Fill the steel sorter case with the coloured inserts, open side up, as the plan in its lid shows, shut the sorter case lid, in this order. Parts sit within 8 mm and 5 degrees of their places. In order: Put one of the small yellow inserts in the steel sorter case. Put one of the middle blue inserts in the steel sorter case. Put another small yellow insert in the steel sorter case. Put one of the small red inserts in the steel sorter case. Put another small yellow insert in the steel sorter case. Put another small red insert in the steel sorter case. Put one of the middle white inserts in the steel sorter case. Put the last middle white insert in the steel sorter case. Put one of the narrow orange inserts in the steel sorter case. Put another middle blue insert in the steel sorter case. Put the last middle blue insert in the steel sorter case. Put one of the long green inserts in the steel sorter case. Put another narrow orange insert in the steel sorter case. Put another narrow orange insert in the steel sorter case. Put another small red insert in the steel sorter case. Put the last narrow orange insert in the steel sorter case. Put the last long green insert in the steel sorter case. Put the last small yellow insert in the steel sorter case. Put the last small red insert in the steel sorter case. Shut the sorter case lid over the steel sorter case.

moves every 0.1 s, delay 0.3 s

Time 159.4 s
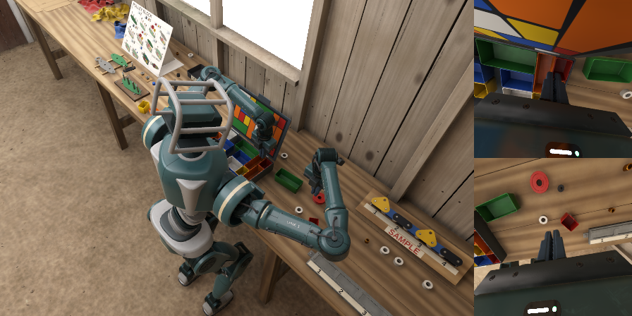C551 R581780433500600500568500427004e576734358 L534798499501600500568499426003e476728545

L450489543
L450489543
L450489543e431507502
L450490543e433508495
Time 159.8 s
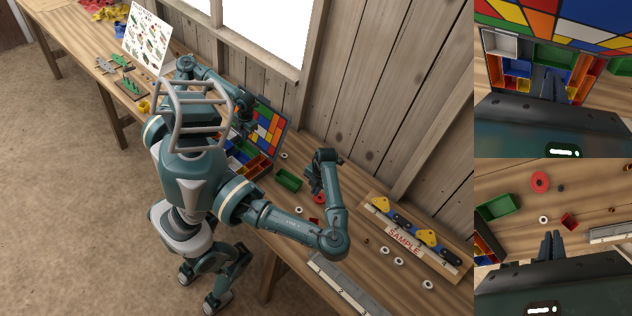C551 R581780433500600500568500427004e576734358 L513789516501600500568499426003e449724556

L450490543
L452490542
L461492534
L473494524
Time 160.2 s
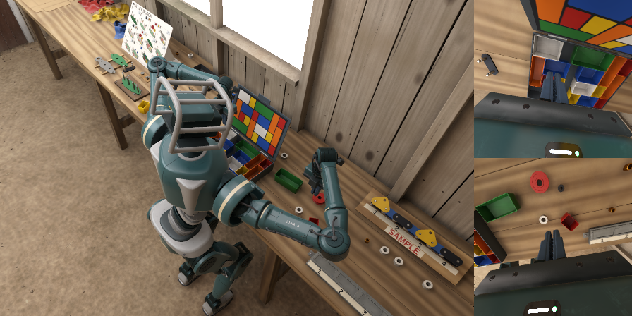C551 R581780433500600500568500427004e576734358 L491784535501600499568499426003e419728557

L486497513
L496499504501500501500
hold
hold
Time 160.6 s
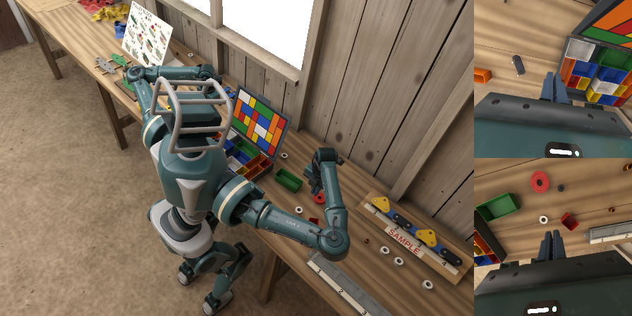C551 R581780433500600500568500427004e576734358 L473780549501600499568499426003e399735552

hold
B494503500
B483510499
B471517498
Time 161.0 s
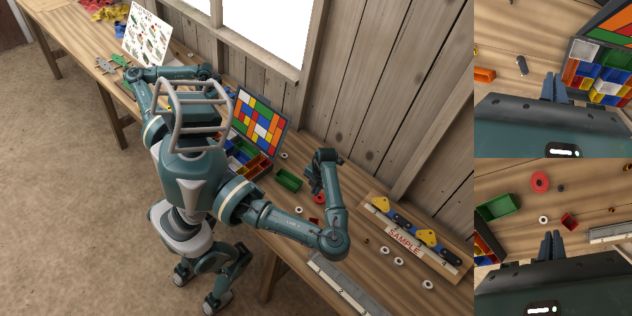C551 R581780433500600500568500427004e576734358 L472780550500600500568500426003e398735552

B462522498
B454526498
B449529498
L499500500 B447530498
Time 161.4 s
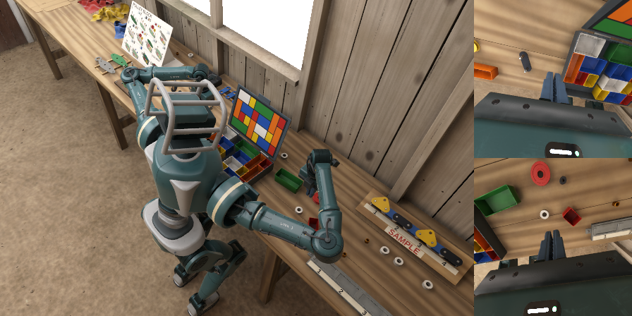C551 R574780431500600500568500426004e568734356 L465780549500600500567500426003e391735550

B449529498
B453527498
B459524498
B468519498
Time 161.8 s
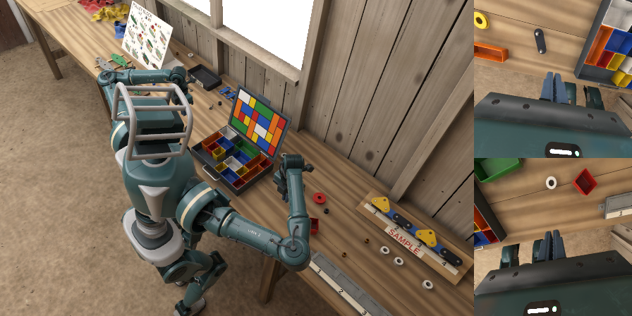C551 R549780424500600500567500426004e543734350 L441780543500600500567500426003e367735545

B478512499
B490506499
hold
hold
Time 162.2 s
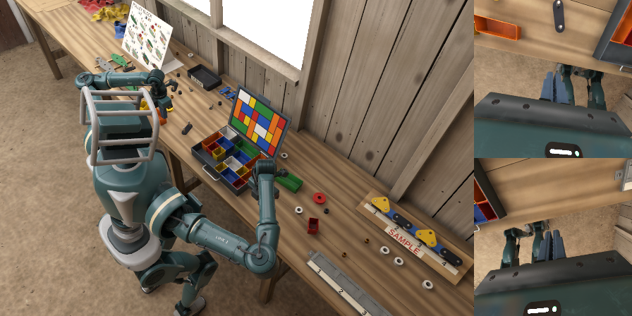C551 R527779419500600500567500426004e522734345 L421780539501600500566500425003e347735541

hold
hold
hold
hold
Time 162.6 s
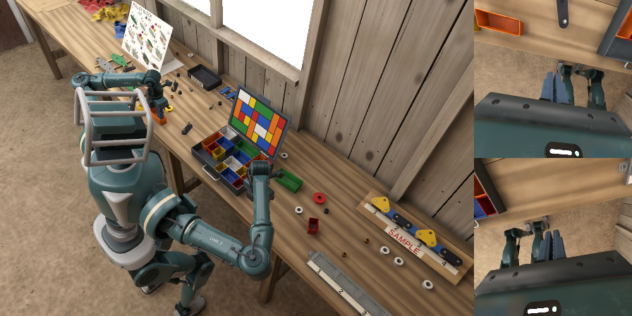C551 R525780419500600500567500426004e519734344 L419780538500600500566500425003e344735541

R508504511501499499540 L496504509500493500500
R517507523502499498540 L492508520500485500500
R526512538503498497540 L490512529500476500500
R534516549505497495540 L488513533500469500500
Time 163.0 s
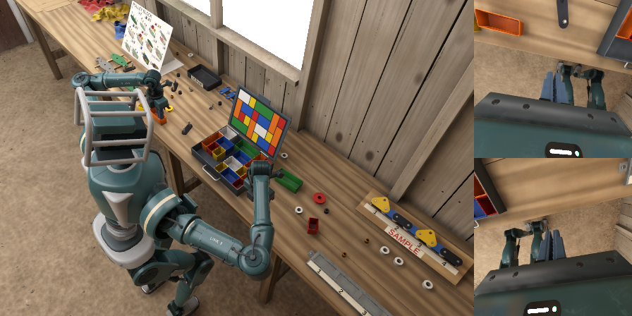C551 R525780419500600500567500426004e519734344 L419780538500600500566500425003e344735541

R538517553506496494540e516493543 L488514533500465500500
R539517554507495493540e513495543 L489513530500465500500
R539518554507495493540e511500543 L489513529500465500500
R539520554507496493533e509505543 L489513529501465500500
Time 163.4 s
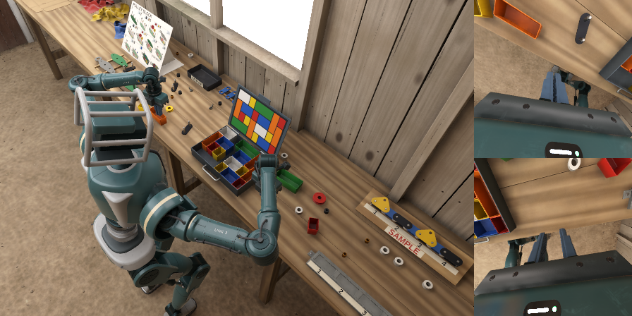C551 R536785434505600505569500428031e525731357 L414785549500600500588500452003e340738539

R537524552507496493500 L490514528501465500500
R534528547507497494500 L489516528500465500500
R525528534505498496500 L489520529500465499500
R515524520503498497500 L490524528500467500500
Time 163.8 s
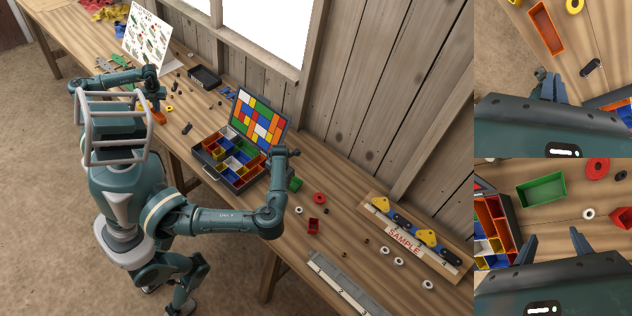C551 R553793458513598515574500433067e530730376 L409790563500600500600500505003e339740538

R507514508 L492525520500475500500
R502505502 L496523511501484500500
L498513504501493500500
L500504501
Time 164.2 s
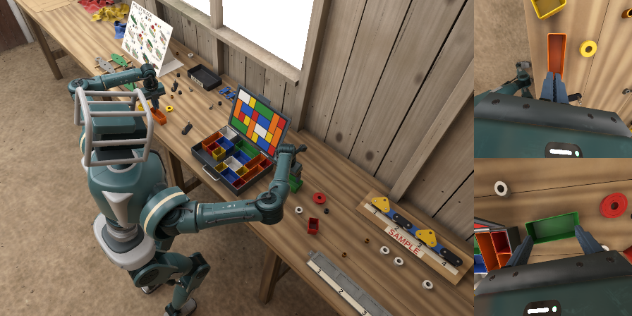C551 R564805473519596522576500436082e531737391 L404799575500600499584500555003e339742538

hold
hold
hold
hold
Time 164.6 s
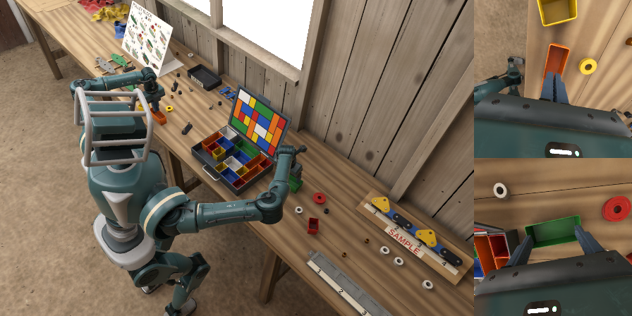C551 R564806473519596522577500436082e531738391 L402806578500600500575500567003e340743539

hold
L501500500
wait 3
R501501501500501500500 L500507500
R502504502500502500500 L500514500
R501509502 L500517500
R500514501 L500516501
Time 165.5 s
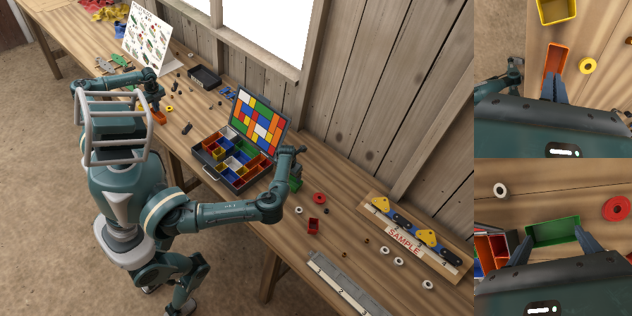C551 R564806473519596522577500436082e531738391 L403806578500600500575500566003e340742539

R500516500 L499511500
R500514500 L500506500
R500510500
R500505500500500500514 L500500500500500500514
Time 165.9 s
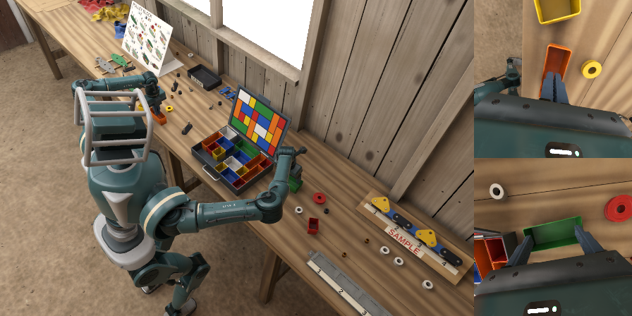C551 R565810474520596522575500434082e531739392 L403813578500600500575500566003e341743539

R500502500
hold
hold
hold
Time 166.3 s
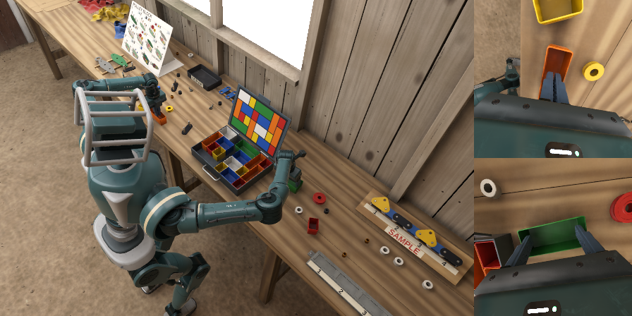C551 R565814474520596522575500434088e531742393 L403814578500600500575500566007e341744540

hold
L500489500e499495499
L501475499
L508462493500504500500
L516455484500510500500
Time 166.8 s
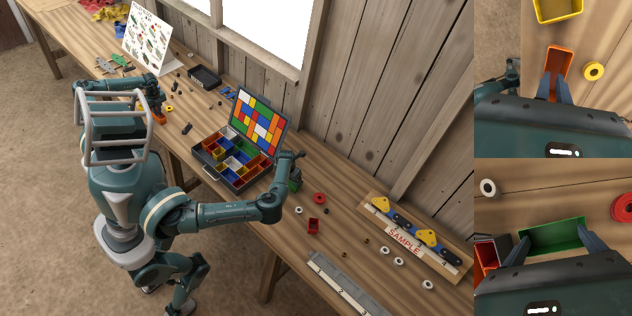C551 R565815474520596522575500434093e531742393 L403814578500600500575500566014e341744540

L528462473500515500500
L537476464500518500500e519489508
L542488460500521500500e525487510
L543494458500523500500e531488511
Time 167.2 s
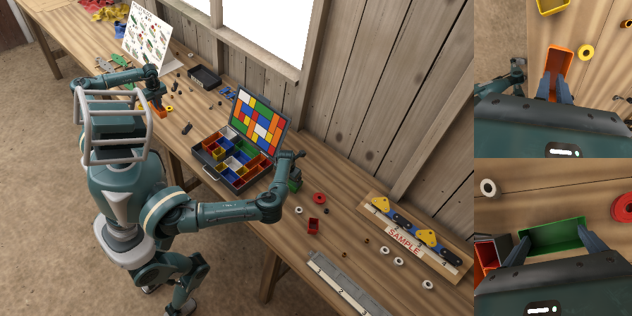C551 R565815474520596522575500434093e531741393 L408796574500600500581499558014e341741539

L544498457499524500500e535488511
L544500458499525500500
L544501458500526500500
L544501458500526500500
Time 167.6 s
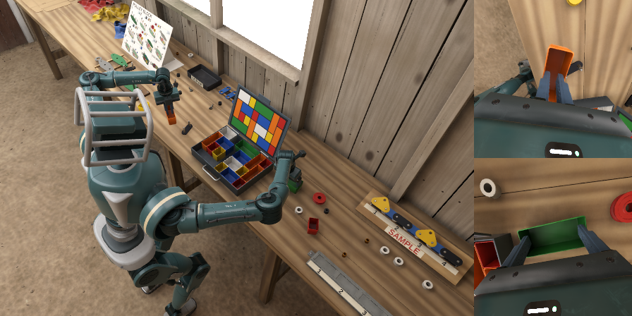C551 R565815474520596522575500434093e531742393 L427792556500600500596500529014e351736544

L544500458500526500500
L544500458499526500500e551491499
L544500458499525499500e551491495
L544500459500524499500
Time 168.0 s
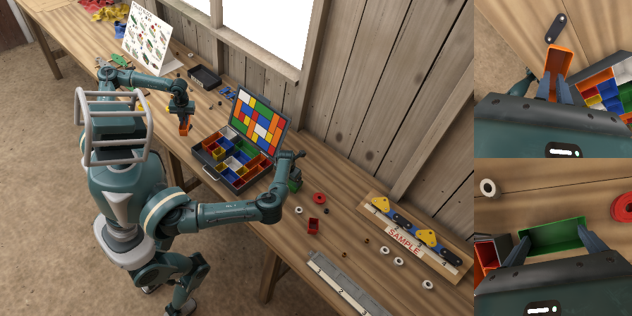C551 R565815474520596522575500434093e531742393 L447792537500600501599500489014e370731547

L544501458500523499500
L543502458500522500500
L543505459500520500500
L541510461500517499500e547504477
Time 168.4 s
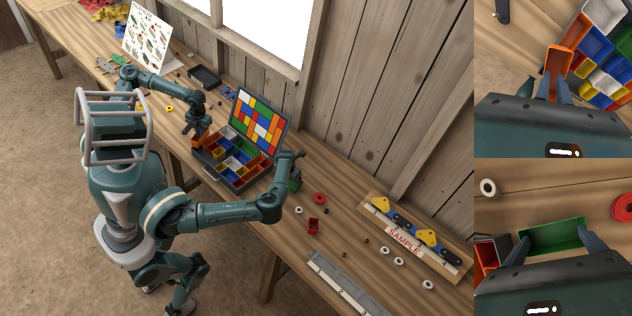C551 R565815474520596522575500434093e531742393 L467792519500600500588500452014e394728545

L529515473500512499500
L515517486500506500500
L506511495499502500500
hold
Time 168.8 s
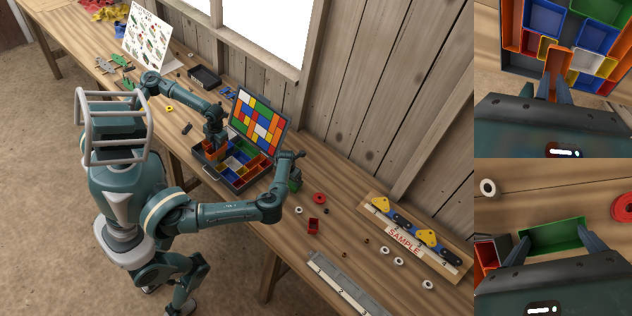C551 R565815474520596522575500434093e531742393 L485795501500600500571500429014e417730536

L500500501500500499500
hold
hold
L499501504
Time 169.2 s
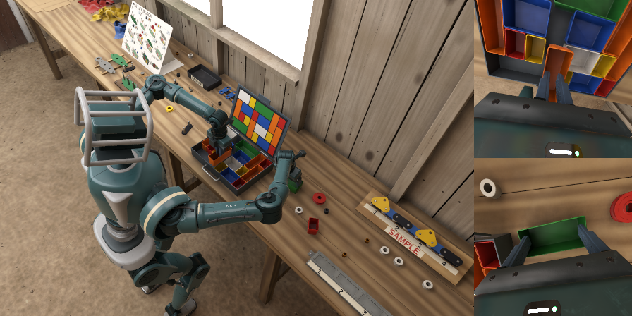C551 R565815474520596522575500434093e531741393 L488799499500600500568500427014e423732534

L498504507
L499507506500501500500
L500508502
L500509500
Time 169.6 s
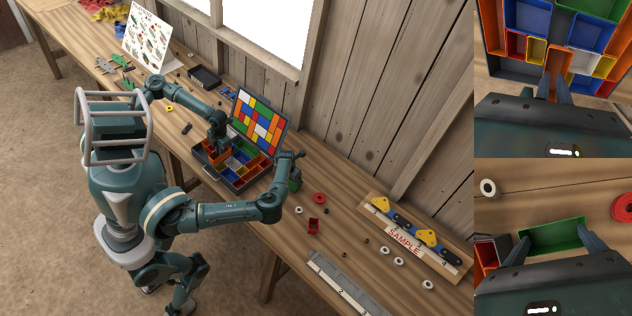C551 R565815474520596522575500434093e531741393 L487799500501600500568500427014e422732534

L500509500
hold
L500501500
hold
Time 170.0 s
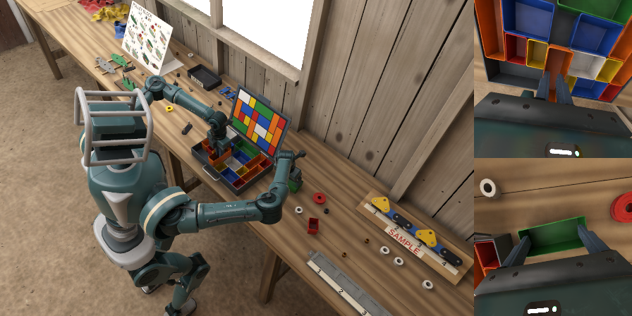C551 R565815474520596522575500434093e531741393 L487803501501600500567500426014e421734535

hold
L499508500
L499515500
L500517499
L500516499
